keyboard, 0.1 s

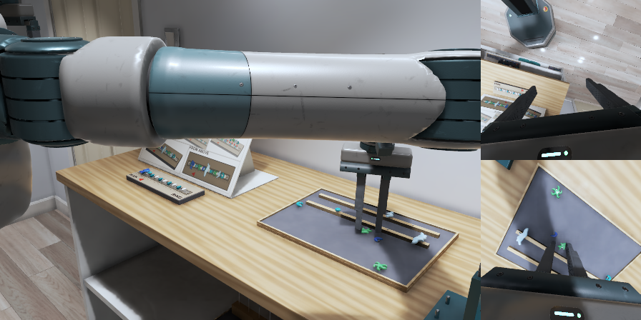R 261 425 771, 0 100 0, -95 0 32, 28. L -555 153 1053, 0 100 0, -94 0 34, 128. Base. Camera 456, 0 34 94, 100 1 0

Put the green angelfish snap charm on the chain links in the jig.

R> f2
